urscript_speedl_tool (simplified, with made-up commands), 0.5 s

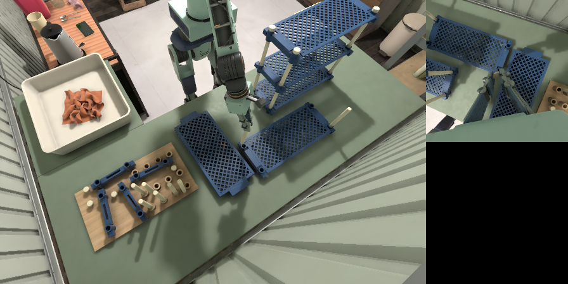R 143 711 395, 31 94 -13, -38 0 -92, 15. Base. Camera 1738, 1 91 41, 100 -1 0

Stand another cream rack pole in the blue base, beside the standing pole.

speedl(in_tool([0.143, -0.177, 0.049, 0.25, 0.00, -0.67]), a=5)
rq_move(254)
set_base([0.000, 0.000, 0.000])
